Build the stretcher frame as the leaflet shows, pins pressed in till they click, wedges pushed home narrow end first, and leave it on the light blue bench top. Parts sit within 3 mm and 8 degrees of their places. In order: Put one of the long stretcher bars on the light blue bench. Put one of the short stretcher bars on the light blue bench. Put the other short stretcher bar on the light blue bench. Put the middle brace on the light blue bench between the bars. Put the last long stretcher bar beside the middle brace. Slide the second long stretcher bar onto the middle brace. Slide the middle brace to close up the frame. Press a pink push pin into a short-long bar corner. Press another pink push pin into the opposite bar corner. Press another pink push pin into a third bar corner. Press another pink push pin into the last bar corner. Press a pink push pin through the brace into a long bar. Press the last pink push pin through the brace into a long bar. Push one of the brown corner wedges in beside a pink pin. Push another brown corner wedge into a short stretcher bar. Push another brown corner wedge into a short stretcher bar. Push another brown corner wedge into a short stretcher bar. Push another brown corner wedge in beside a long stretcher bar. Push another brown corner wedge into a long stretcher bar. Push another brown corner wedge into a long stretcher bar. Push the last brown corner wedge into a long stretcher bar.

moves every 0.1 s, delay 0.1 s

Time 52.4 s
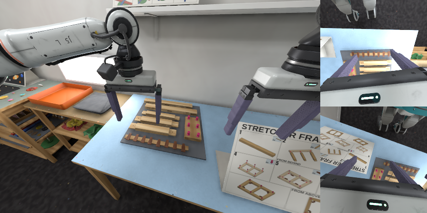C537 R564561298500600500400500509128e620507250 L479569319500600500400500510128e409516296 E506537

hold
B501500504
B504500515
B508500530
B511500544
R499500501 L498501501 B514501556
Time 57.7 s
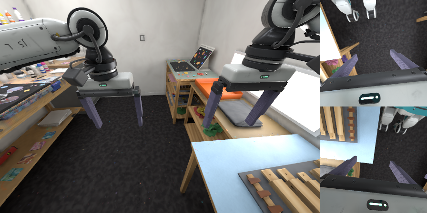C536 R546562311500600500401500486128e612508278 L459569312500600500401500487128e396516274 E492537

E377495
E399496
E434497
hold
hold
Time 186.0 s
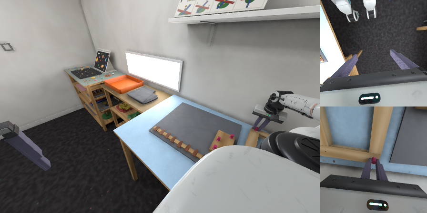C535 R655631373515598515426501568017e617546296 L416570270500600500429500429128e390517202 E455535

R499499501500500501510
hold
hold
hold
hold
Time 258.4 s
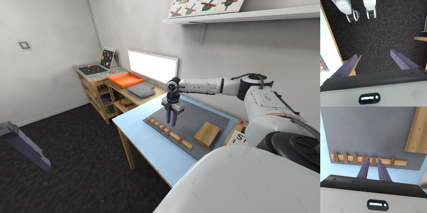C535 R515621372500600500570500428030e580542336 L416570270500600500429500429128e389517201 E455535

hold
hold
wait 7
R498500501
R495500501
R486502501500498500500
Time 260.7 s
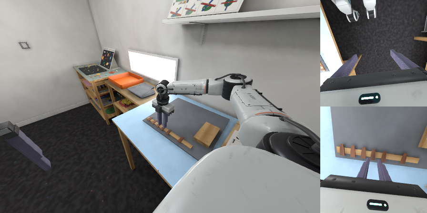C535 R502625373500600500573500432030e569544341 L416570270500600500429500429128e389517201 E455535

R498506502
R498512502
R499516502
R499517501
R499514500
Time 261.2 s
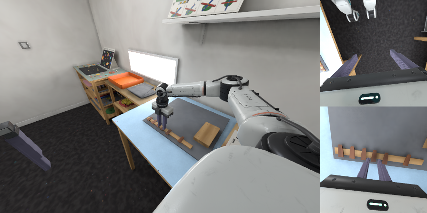C535 R501630374500600500573500432030e567545341 L416570270500600500429500429128e389517201 E455535

R500511500500499500500
R500507500
R500504500
hold
R500501500500500500470
hold
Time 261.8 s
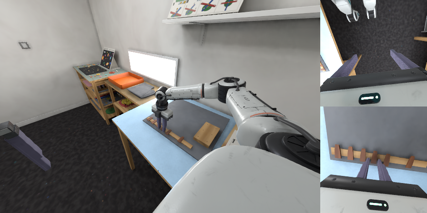C535 R501635374500600500574500433030e566547342 L416570270500600500429500429128e389517201 E455535

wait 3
R501501500
hold
hold
R500500500
R501497500
R502490500
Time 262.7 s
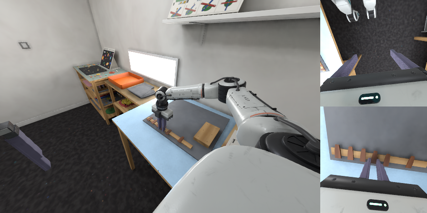C535 R501635374500600500574500433021e566547342 L416570270500600500429500429128e389517201 E455535

R505484498500498500500
R516483494500493500500
R529485491500489500500
R542489486500484500500
R550493483499480500500
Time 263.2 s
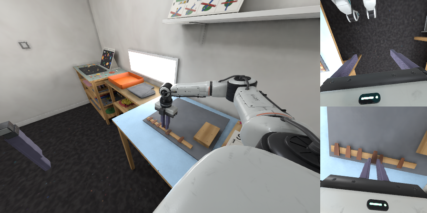C535 R508628372500600501580500440021e574544339 L416570270500600500429500429128e389517201 E455535

R554496482499479500500
R555497482499479500500
R555496482499479499500
R555496482500479499500
R554496482500479499500e536499457 Le500500500
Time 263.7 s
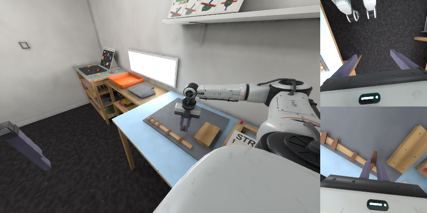C535 R537625362500600501597500475021e600542322 L416570270500600500429500429128e389517201 E455535

R554496482499479500500e532501455
R554496482499479500500e528500454
R555497481499479499500
R555496482500478499500
R555496482500478499500e515496454
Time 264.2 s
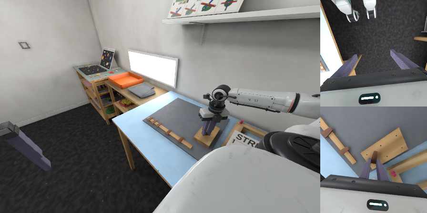C535 R567622353499600500599500515021e617541297 L416570270500600500429500429128e389517201 E455535

R555496482500479499500e511497455
R555496482500479499500e507496459
R554496482499479500500e504495464
R552497483499479500500e502496469
R546502485500482499500e501500474
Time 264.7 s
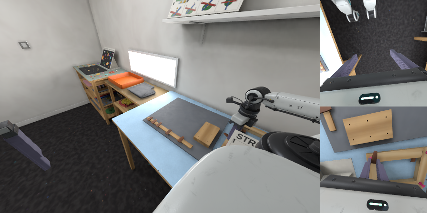C535 R597619343499600500585500552021e622538273 L416569270500600500429500429128e389517201 E455535

R536509488500486499500
R522514493500491499500
R510516498500496499500
R503511500
R500505500
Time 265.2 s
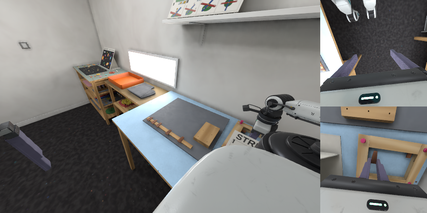C535 R614625338500600500572500570021e623539265 L416570270500600500429500429128e389517201 E455535

hold
hold
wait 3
R500503500500499500507
R500507500
R499514501500499500500
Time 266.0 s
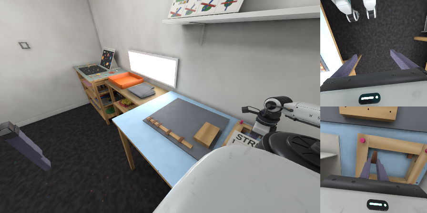C535 R614627337500600500571500570021e623540265 L416570270500600500429500429128e389517201 E455535

R499518501500498500500e501508504
R500518500e500509503 Le500501501
R500514500
R499508501
R498504502
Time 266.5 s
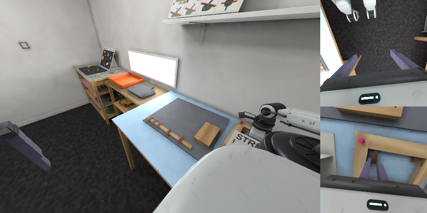C535 R614635338500600500570500572021e623543267 L416570270500600500429500429128e389517201 E455535

R496501504
R494500506
R493500507
R493500508
R493500508
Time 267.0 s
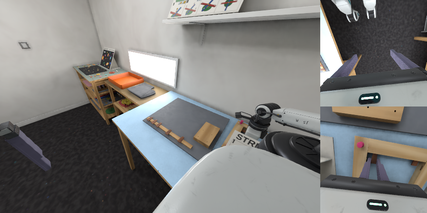C535 R611636340500600500570500572021e623543270 L416570270500600500429500429128e389517201 E455535

R493500507
R494500505
R496500503
hold
R499500501
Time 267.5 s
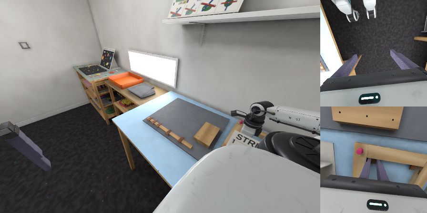C535 R608636343500600500570500571021e622543274 L416570270500600500429500429128e389517201 E455535

hold
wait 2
R499500501500500500510
R499500501500500500506
hold
hold
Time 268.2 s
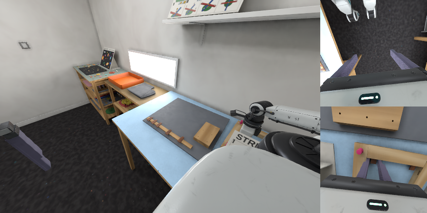C535 R608636344500600500570500572031e622543275 L416570270500600500429500429128e389517201 E455535

hold
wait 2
R501499500
R501498500
R500491499e500502497
R500483499
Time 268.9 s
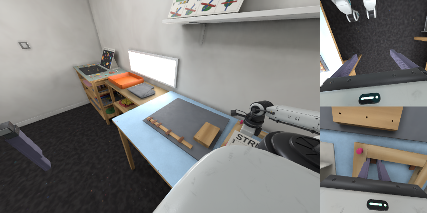C535 R608636344500600500570500571027e622543274 L416570270500600500429500429128e389517201 E455535

R498477501
R494474502500502500503
R482478507500506500500
R469486513500510501500e498499517
R457493518500514500500e497505529
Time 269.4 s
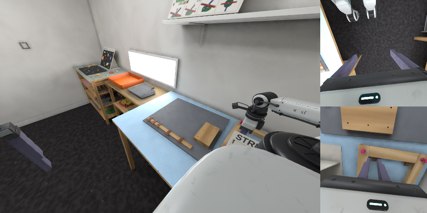C535 R604625345500600501573499569030e622541274 L416571270500600500429500429128e389517202 E455535

R450497521500517500500
R447499522500518500500
R446500521500519501500
R445499522500519501500e482504544
R445499522500519501500e478505546
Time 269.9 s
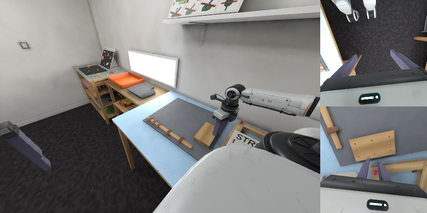C535 R578622356500600500590500543030e618541294 L416570270500600500429500429128e389517201 E455535

R446499522500519500500e475503545
R446499522500519500500
R446499522501518500500
R446500522501518501500
R446500522500519501500
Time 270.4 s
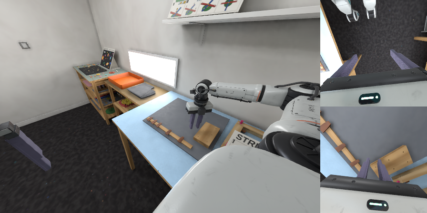C535 R548622367501600500600499509030e603542319 L416570270500600500429500429128e389517201 E455535

R446499522500519500500
R445499522501518500500
R445499522501518501500
R446499522501518501500e451498524
R447499522501518500500
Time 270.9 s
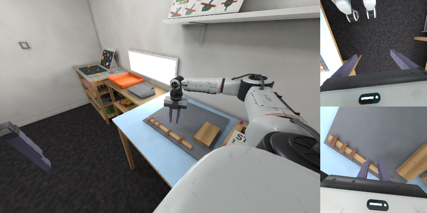C535 R518622379500600499596500474030e578543337 L416570270500600500429500429128e389517201 E455535

R446498522501518500500
R446500521501518500500
R452500520501517501500
R460499517501514501500
R474500511501509500500
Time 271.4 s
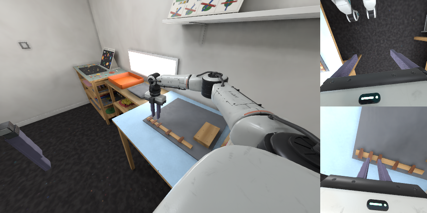C535 R489621391500600499582500443030e547543345 L416570270500600500429500429128e389517201 E455535

R487500506501504500500
R496500504
hold
hold
hold
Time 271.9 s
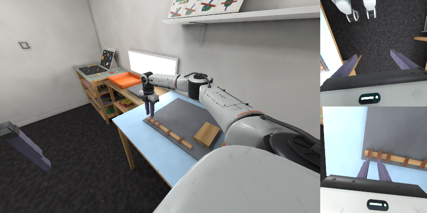C535 R481621394500600500577500436030e536544344 L416570270500600500429500429128e389517201 E455535

R501500500 B494500500
R501500500500501500500 B480500500
B465500499
B458500499
B461500499
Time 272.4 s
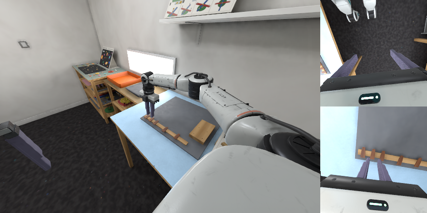C535 R481621394500600500576500435030e535544346 L416570270500600500429500429128e387517203 E455535

B473500500
hold
hold
hold
hold
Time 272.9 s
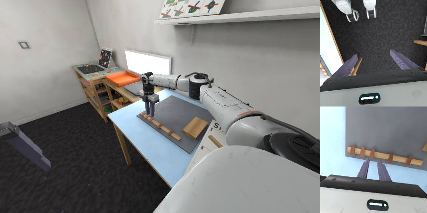C535 R481621394500600500576500435030e537544344 L416570270500600500429500429128e390517201 E455535

hold
hold
hold
hold
hold
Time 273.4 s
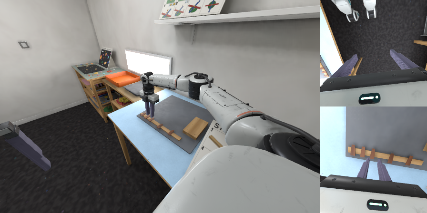C535 R481621394500600500576500435030e537544344 L416570270500600500429500429128e389517201 E455535

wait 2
R499501500
R498502501500501500500
R497505502500502500500
R496507502500502500500
R497507502500502500500
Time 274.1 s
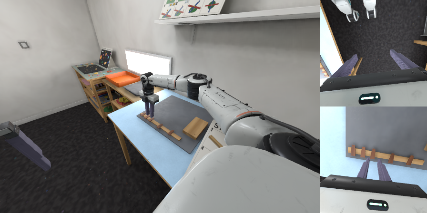C535 R480622394500600500576500435030e535545344 L416570270500600500429500429128e389517202 E455535

R497506501
R499504501
hold
hold
R500500500
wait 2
R500502500
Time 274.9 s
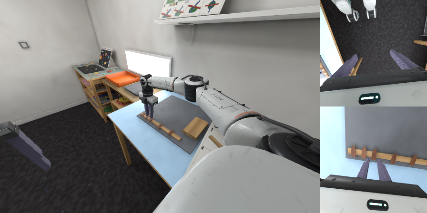C535 R479625395500600500574500433030e533546344 L416570270500600500429500429128e389517201 E455535

R500506500
R500512500
R500517500
R500517500500501500500
R500515500
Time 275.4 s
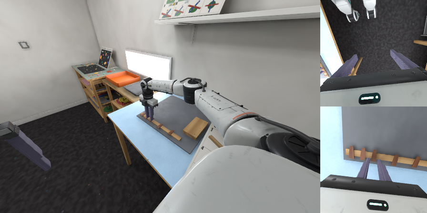C535 R479630395500600500574500433030e532548343 L416570270500600500429500429128e389517201 E455535

R500511501
R500507500
R500503500
hold
hold
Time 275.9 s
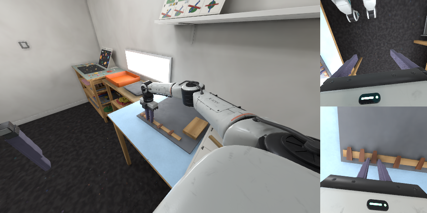C535 R479635395500600500574500432030e531551343 L416570270500600500429500429128e389517201 E455535

R500500500500500500470
hold
hold
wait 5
R500499500
R500496500
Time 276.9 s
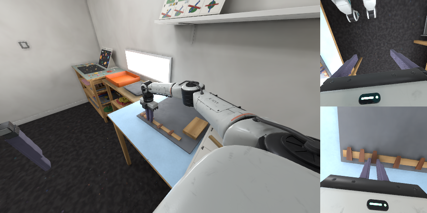C535 R479635395500600500574500432021e531551343 L416570270500600500429500429128e389517201 E455535

R500487500
R501480500
R508477498500502500500
R517478494500504500500
R533485490500508500500
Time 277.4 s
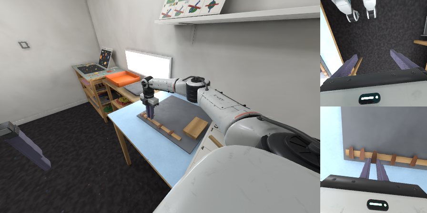C535 R482626394500600501572500431021e535547344 L416570270500600500429500429128e389517201 E455535

R547493486499511500500
R555498483499514500500
R558500482499515500500
R559501481498515500500
R560501481498515500500
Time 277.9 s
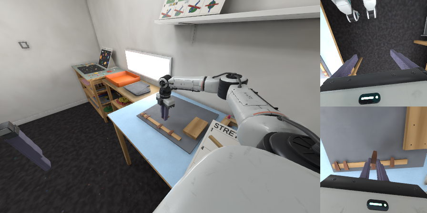C535 R508623386499600501554501416021e565543342 L416570270500600500429500429128e389517201 E455535

R560501482499515499500
R559501482499514499500
R559501482499514500500
R559500482499515500500
R559500482499515500500
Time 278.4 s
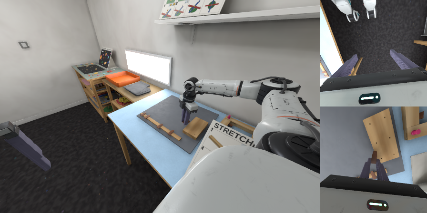C535 R541623377499600501529501404021e593542328 L416570270500600500429500429128e389517201 E455535

R559501482499515499500e534500462 Le500500500
R559501482499515499500
R558500482500514500500
R559500481500514500500
R559501481499515500500e520498461
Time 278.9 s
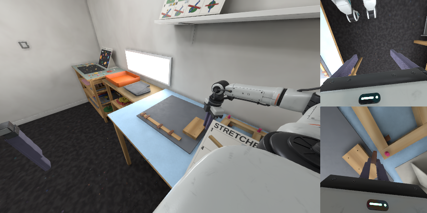C535 R573623367499600501502501400021e612541307 L416570270500600500429500429128e389517201 E455535

R558501483499515499500e516501464
R558500483500514499500e512501466
R559500482500514499500e510499467
R559500482500515500500e508500471
R559501482500515500500e505499475
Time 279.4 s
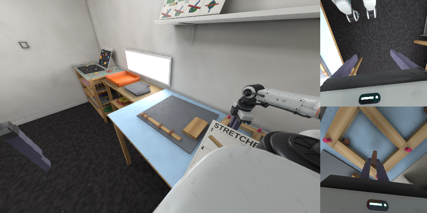C535 R606623357499600500474500403021e620541286 L416570270500600500429500429128e389517202 E455535

R558500482500515499500e504499479
R559500482500514499500e503500484
R559500482500514499500e501502488
R558501482500515499500e501503493
R558501482500515499500e500502497
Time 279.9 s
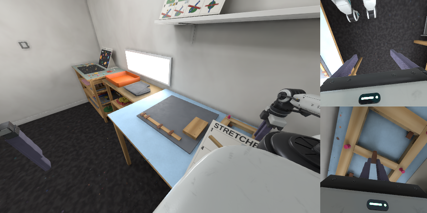C535 R635623349499600500451500413021e622542276 L416570270500600500429500429128e389517202 E455535

R557501483500514499500e500505505
R553502484500513499500
R540504488500510499500
R526505493500506499500
R513505498500503499500
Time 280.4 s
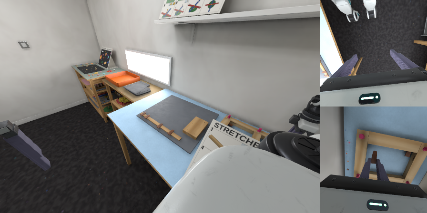C535 R664624339499600500430499429021e622544278 L416569270500600500429500429128e389517201 E455535

R504503500
R500502501
hold
hold
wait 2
R500502500500500500507
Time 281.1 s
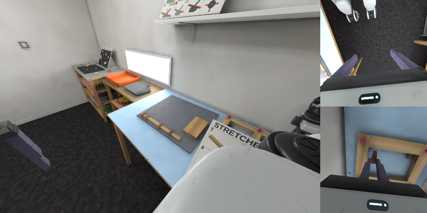C535 R666626339500600500429500430021e622545280 L416569270500600500429500429128e389517202 E455535

R500506500
R501513500500501500500
R501519500500502500500
R501518500
R500514500
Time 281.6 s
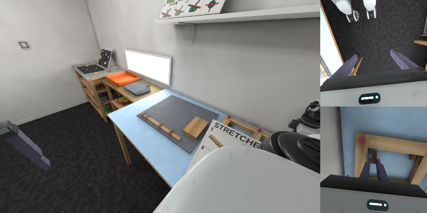C535 R667632339499600500427500431021e621548281 L416569270500600500429500429128e389517201 E455535

R501508500
R502504499
R504502496
R506501493
R507500492
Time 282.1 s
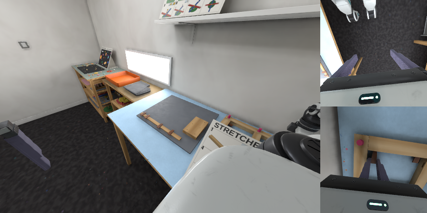C535 R668635338500600500427500431021e621550282 L416569270500600500429500429128e389517201 E455535

R507500492
R507500493
R506500493
R505500495
R504500497
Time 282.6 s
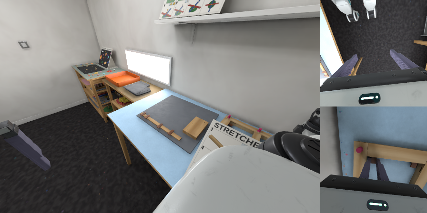C535 R671635334500600501427500431021e621550281 L416569270500600500429500429128e389517202 E455535

R501500499
hold
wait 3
R500500499500500500510
R500500499500500500506
hold
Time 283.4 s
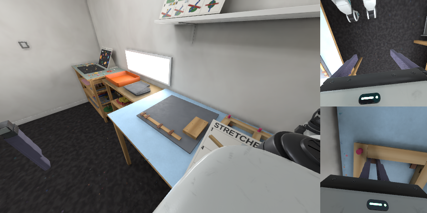C535 R672635333500600500427500431021e621550281 L416569270500600500429500429128e389517201 E455535

hold
hold
hold
hold
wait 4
R500500501e500495504
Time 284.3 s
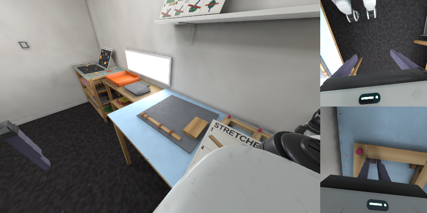C535 R672635333500600500427500431027e621550281 L416569270500600500429500429128e389517202 E455535

Re500489505
Re500487505
R500500500e500489505
hold
hold
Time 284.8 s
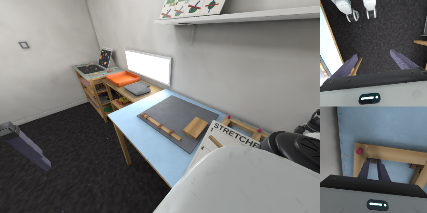C535 R672636333500600500427500431027e621546283 L416570270500600500429500429128e389517201 E455535

hold
R500498500
R500496500
R500488500
R499480500
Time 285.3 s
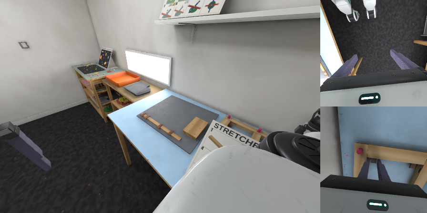C535 R672635333500600501427500431027e621545283 L416570270500600500429500429128e389517201 E455535

R496475500500499500500
R490475502500498500503
R476481507500494500500
R462489511500490500500
R451495513500487501500
